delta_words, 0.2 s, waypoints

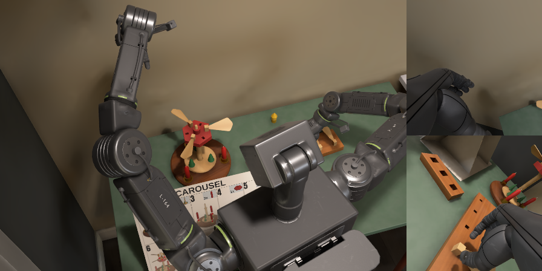R 276 1366 940, 2 100 -1, -94 1 -34, 12, tips 13 22 104, 13 57 105, 6 37 62, -8 34 55, -18 33 50. L -219 852 896, 0 100 0, 48 0 -88, 81, tips 13 10 103, 18 -89 104, 3 -90 105, -11 -90 102, -24 -88 86. Base. Camera 1439, -5 80 59, 100 6 0

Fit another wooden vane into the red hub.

R down 19 near 1 ccw 1 open 1t500500500i500499500m500500500r500500500l500500499 L right 0 tipaway 0 B500500500
